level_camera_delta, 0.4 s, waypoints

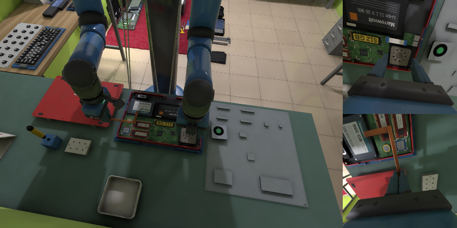R -226 567 324, 0 100 0, -15 0 -99, 7. L 74 583 276, 0 100 0, 99 0 -16, 62. Base. Camera 633, 1 86 52, 100 -2 0

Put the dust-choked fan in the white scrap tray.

R500500500499500501493 L500523501500500500500 B500500500
